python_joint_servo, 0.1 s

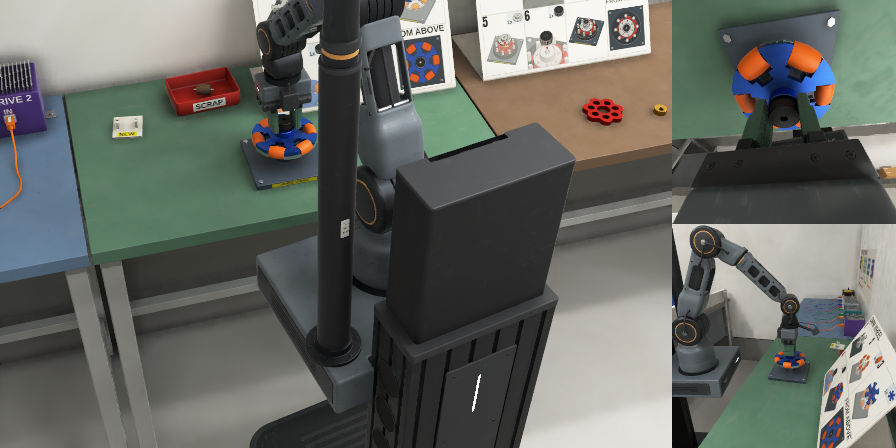R joints -3 14 121 0 45 -170, 434 21 99, -1 0 -100, -12 -99 0, 33. Torso joints 460. Base. Camera -918 626 1207, 65 -35 -68, -46 -89 2
arm.servo_j([-0.058, 0.246, 2.109, -0.005, 0.793, -2.960])
arm.gripper.move(0.033)
torso.move(0.460)
base.move(0.000, 0.000, 0.000)

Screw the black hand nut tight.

arm.servo_j([-0.058, 0.246, 2.108, -0.004, 0.793, -2.770])
arm.gripper.move(0.001)
